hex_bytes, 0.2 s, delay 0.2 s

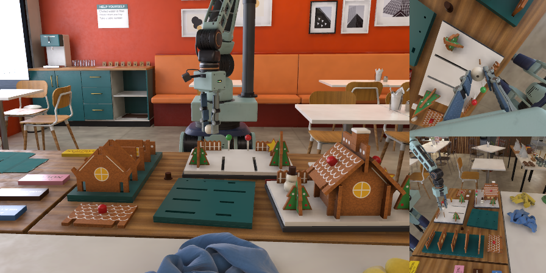R 16 259 1192, 1 100 -1, -65 1 76, 34. Base. Camera 382, 0 24 97, 100 1 0

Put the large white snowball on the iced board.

80C81281280E80A7FDFFF800800800
